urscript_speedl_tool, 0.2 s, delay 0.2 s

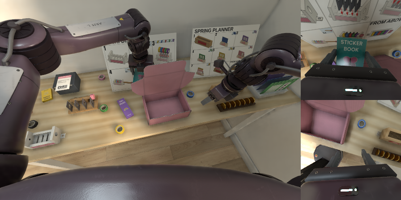R 266 462 317, -14 97 20, 83 0 56, 67. L -43 478 495, 1 97 24, 100 0 -5, 89. Base. Head 0 56. Camera 639, 0 83 56, 100 0 0

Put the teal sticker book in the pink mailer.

speedl(in_tool([-0.002, 0.001, -0.001, 0.00, 0.00, 0.00]), a=5) # right
rq_move(100) # right
speedl(in_tool([-0.001, 0.002, -0.001, 0.00, 0.00, 0.00]), a=5) # left
rq_move(67) # left
set_base([-0.008, -0.003, 0.00])
set_head([0.00, 0.00])
